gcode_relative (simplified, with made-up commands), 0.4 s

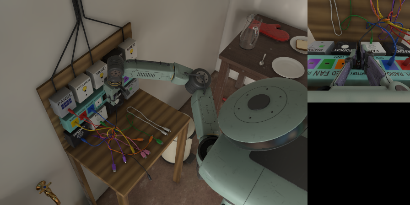R 783 -34 200, 21 0 -98, -1 100 0, 11. Base. Camera 81 568 1250, 39 -51 -77, -80 -60 0

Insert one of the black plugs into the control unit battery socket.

G91 G1 X4.7 Y0.9 Z1.9 A0.0 B0.9 C-1.3 S0.0
